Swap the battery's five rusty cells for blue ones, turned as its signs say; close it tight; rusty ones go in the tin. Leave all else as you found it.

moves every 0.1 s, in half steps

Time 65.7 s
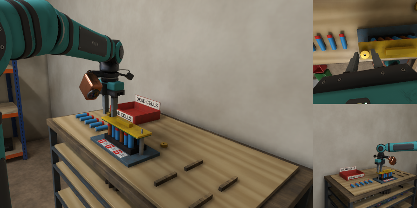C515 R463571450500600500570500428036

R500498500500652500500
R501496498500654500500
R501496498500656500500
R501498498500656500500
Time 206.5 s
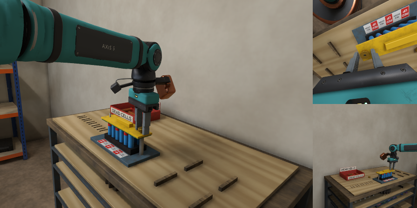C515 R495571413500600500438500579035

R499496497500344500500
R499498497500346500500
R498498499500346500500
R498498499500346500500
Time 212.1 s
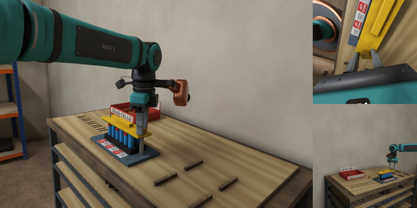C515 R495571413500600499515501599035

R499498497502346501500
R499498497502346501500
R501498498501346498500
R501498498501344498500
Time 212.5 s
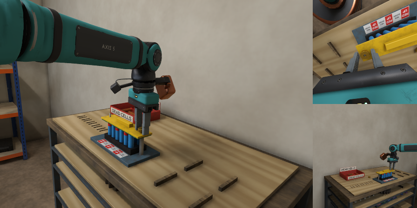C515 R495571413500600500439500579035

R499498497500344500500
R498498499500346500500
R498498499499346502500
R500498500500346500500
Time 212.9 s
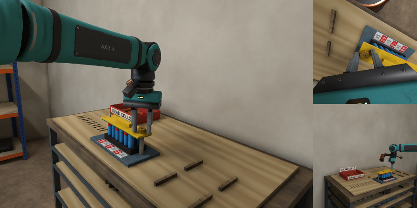C515 R495571413501600500400501509035

R501498498499346502500
R501498498500346500500
R499498497499346502500
R499498497500346500500
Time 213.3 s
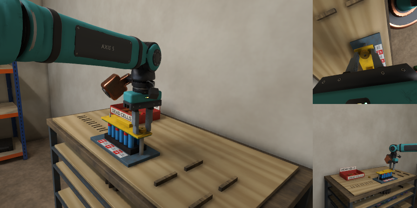C515 R495571413500600500425500434035

R499498497500346500500
R499498497500346500500
R501498498500346500485
R500498500500402500500
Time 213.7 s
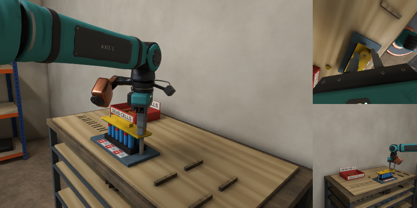C515 R495571413500600501496501400027

R500498500498488499500
R501498498498572499500
R499498497500622500500
R499498497500646500492
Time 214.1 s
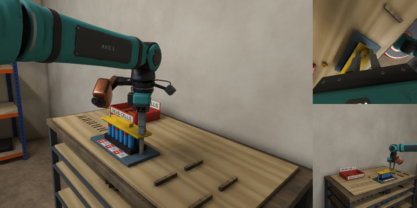C515 R495571413500600500487500401026

R499498497500652500500
R499498497500654500500
R499498497500654500500
R499498497502654501500
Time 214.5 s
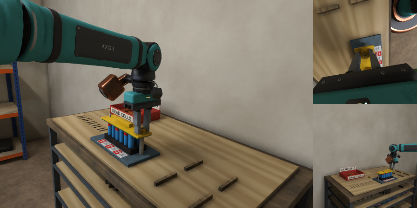C515 R495572413500600500419500441026

R499498497502654501500
R499498497502654501500
R499498497500654500500
R499498497500656500500
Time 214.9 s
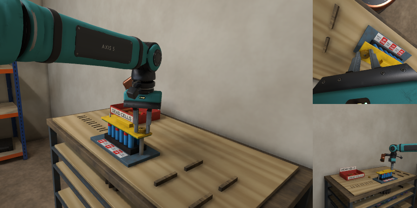C515 R495572413500600500402500518026

R499498497500656500500
R499498497500656500500
R499498497500654500500
R499498497500654500500
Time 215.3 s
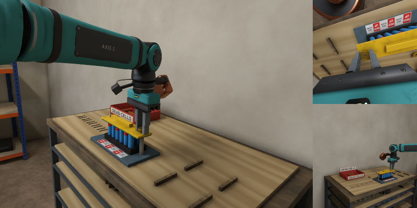C515 R495572413500600500446500584026

R499498497500654500500
R499498497500654500500
R499498497500654500500
R498498499500654500500
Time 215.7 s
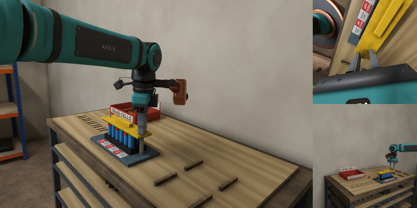C515 R495572413500600500524500597026

R498498499500654500500
R498498499500654500500
R498498499500656500500
R498498499500656500500
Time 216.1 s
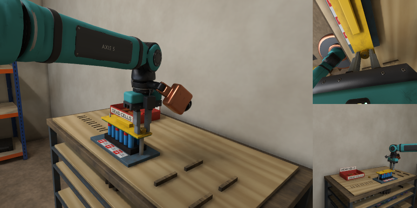C515 R495572413500600500587500550026

R498498499500656500500
R498498499500640500500
R498498499500600500500
hold
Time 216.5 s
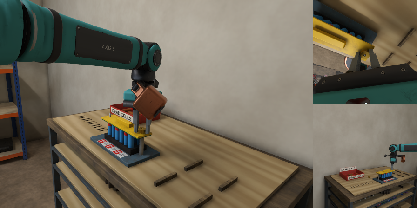C515 R495572413500600500597500477026

hold
hold
hold
hold
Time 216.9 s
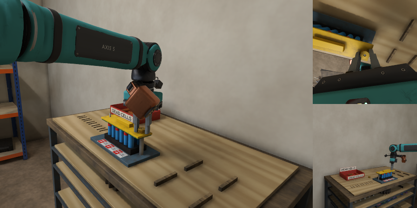C515 R495572413500600500594500467026

R498498499500456500510
R498498499500410500500
R498498499500370500500
R499496497502352501500
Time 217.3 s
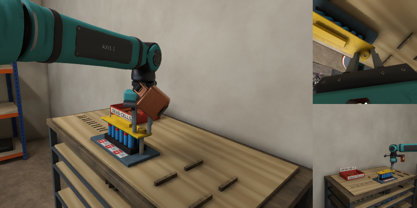C515 R495572413500600500600500500036

R501496498502348501500
R501498498503346499500
R501498498501346498500
R499498497501346498500
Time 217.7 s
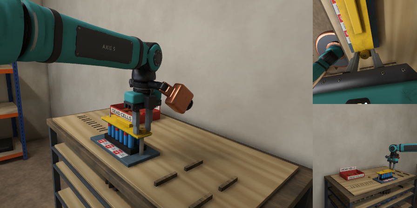C515 R495572413500600500569500572036

R499498497501346498500
R499498497500346500500
R499498497500346500500
R499498497502346501500
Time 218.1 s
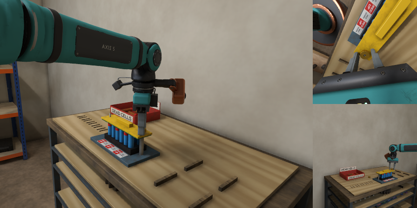C515 R495572413500600499495501600036

R499498497502346501500
R499498497502346501500
R499498497500344500500
R501498498500344500500
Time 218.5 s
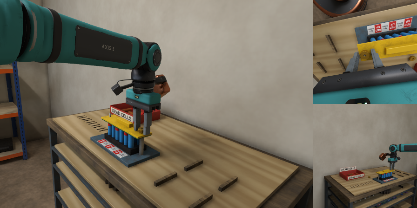C515 R495572413500600500424500565036

R501498498500344500500
R501498498502346501500
R498498499502346501500
R498498499500346500500
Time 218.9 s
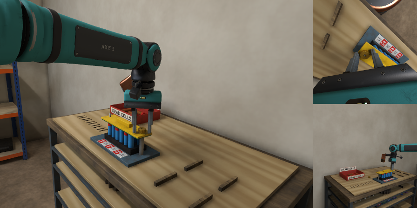C515 R495572413500600500401500489036

R498498499500346500500
R501498498500346500500
R501498498500346500500
R501498498500346500500
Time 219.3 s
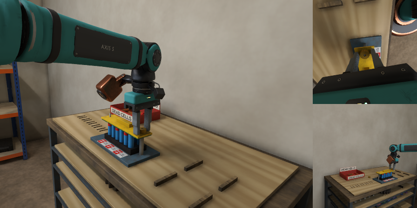C515 R495572413500600501440501420036

R499498497498346499500
R499498497498346499484
R498498499498402499500
R498498499500490500500
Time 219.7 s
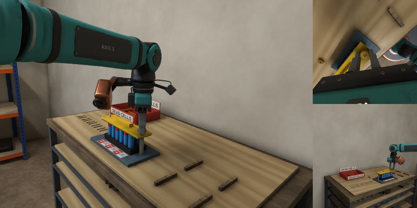C515 R495572413500600500513500401025

R499498497500572500500
R501498498500624500500
R501498498500644500494
R499498497500652500500
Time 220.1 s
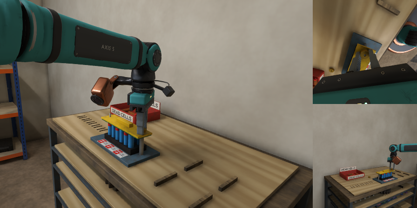C515 R495572413500600500467500406024

R499498497500654500500
R499498497500654500500
R499498497500654500500
R499498497500654500500
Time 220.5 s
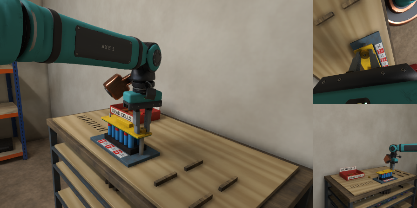C515 R495572413500600500409500458024

R499498497502654501500
R499498497502654501500
R499498497502654501500
R499498497502654501500
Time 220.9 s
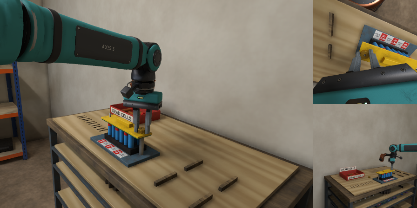C515 R495572413500600500407500537024

R499498497500656500500
R499498497500656500500
R499498497500656500500
R499498497500654500500
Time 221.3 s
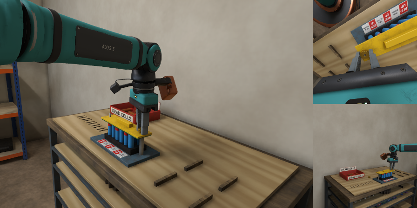C515 R495572413500600500464500593024

R499498497500654500500
R498498499500654500500
R498498499500654500500
R498498499500654500500
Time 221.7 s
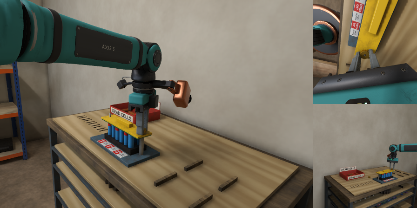C515 R495572413500600500543500590024

R498498499502654501500
R498498499502654501500
R498498499500656500500
R498498499500656500500
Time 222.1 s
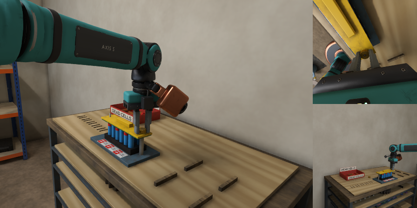C515 R495572413500600500595500531024

R498498499500642500500
R498498499500600500500
R498498499500556500500
hold
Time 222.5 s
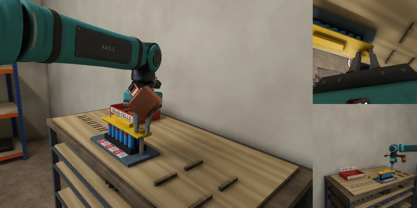C515 R495572413500600500596500471024

hold
hold
hold
R498498499500456500511
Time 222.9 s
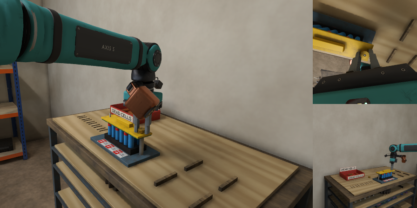C515 R495572413500600500594500467024

R498498499500410500500
R498498499500372500500
R501498498500356500500
R501496498500350500500
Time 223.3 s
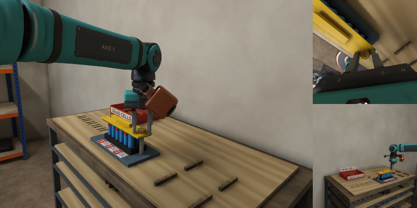C515 R495572413500600500598500519035

R499498497500348500500
R499498497503348499500
R499498497503348499500
R499498497503348499500
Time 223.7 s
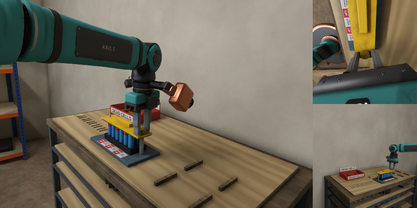C515 R495572413500600500555500584035

R499498497500348500500
R499498497500348500500
R501498498500348500500
R501498498502348501500
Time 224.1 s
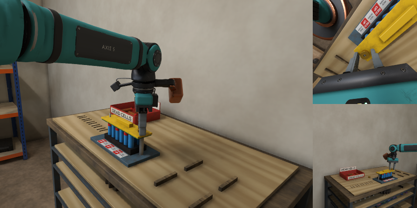C515 R495572413500600500478500597035

R501498498502348501500
R499498497502348501500
R499498497500348500500
R499496497500348500500
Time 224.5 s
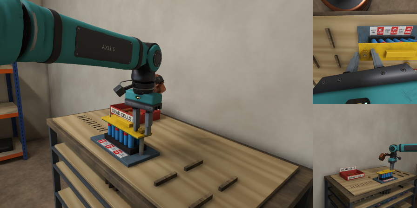C515 R495572413500600500414500552035

R498498499500348500500
R500498500500348500500
R499498497500346500500
R501498498500346500500
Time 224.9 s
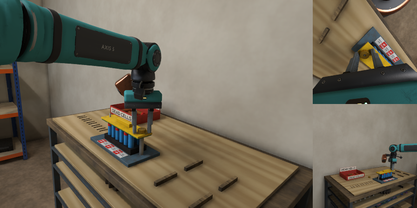C515 R495572413500600500403500474035

R499498497500348500500
R501498498500348500500
R498498499500348500500
R501498498500348500500
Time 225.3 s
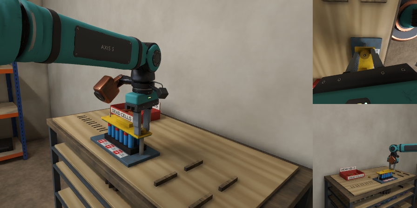C515 R495572413501600500452501413035

R498498499500348500500
R501498498498348499500
R499498497498348499500
R499498497498348499500
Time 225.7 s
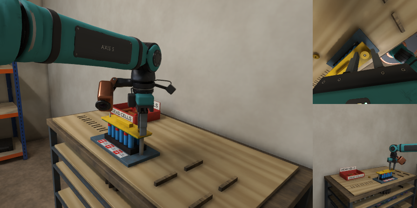C515 R495572413500600501529500404035

R498498499498376499500
R498498499500418500500
hold
hold
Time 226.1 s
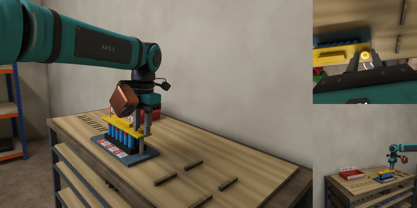C515 R495572413500600500574500433035

hold
hold
R501498498500508500479
R501498498500544500500
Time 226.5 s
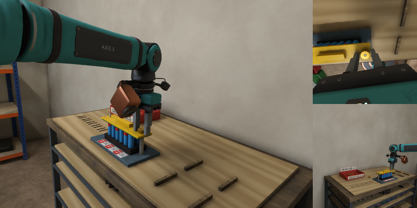C515 R495572413500600500575500434029

R501498498500586500500
R499498497500622500500
R499498497500640500500
R499498497500646500500
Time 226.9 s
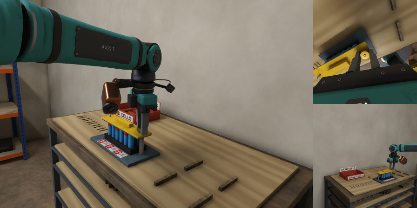C515 R495572413500600500533500406026

R499496497500648500500
R499496497500648500500
R499496497500650500500
R499496497500650500500
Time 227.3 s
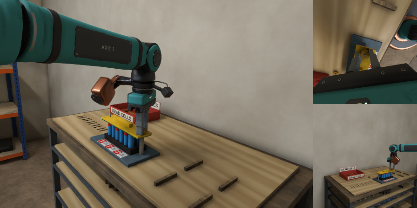C515 R495572413500600500457500410026

R499496497500650500500
R499496497500650500500
R499496497500648500500
R499496497500648500500
